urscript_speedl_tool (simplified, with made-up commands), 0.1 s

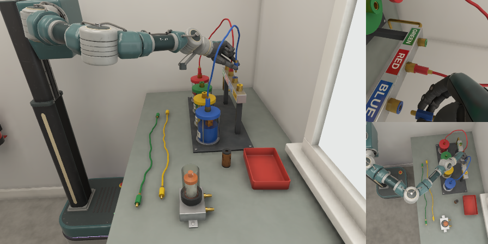R 189 298 953, 81 55 -19, 25 -3 97, 10, tips 15 33 124, 24 58 125, 6 58 125, -10 43 56, -22 41 51. Base. Camera 1356, -2 49 87, 100 5 0

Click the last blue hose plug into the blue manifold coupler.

speedl(in_tool([0.062, 0.008, 0.044, -0.05, 0.02, 0.08]), a=5)
rq_move(255)
set_thumb([0.000, 0.000, 0.000])
set_index([0.000, 0.000, 0.000])
set_middle([0.000, 0.000, 0.000])
set_ring([0.000, 0.000, 0.000])
set_little([0.000, 0.000, 0.000])
set_base([0.000, 0.000, 0.00])
